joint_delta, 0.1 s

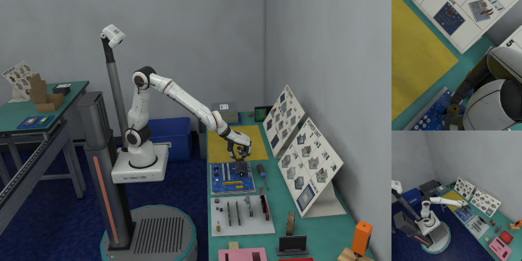R joints 26 11 111 32 42 -84, 610 -150 53, 0 -1 -100, 96 29 0, 8, tips 23 44 177, 23 84 178, 9 63 99, -14 58 88, -31 58 80. Torso joints 429. Base. Camera 513 -1717 1048, -7 89 -46, 100 3 -9

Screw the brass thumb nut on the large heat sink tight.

R500500500499500501498t487503500i511498500m500500499r500500500l500500500 B500500500
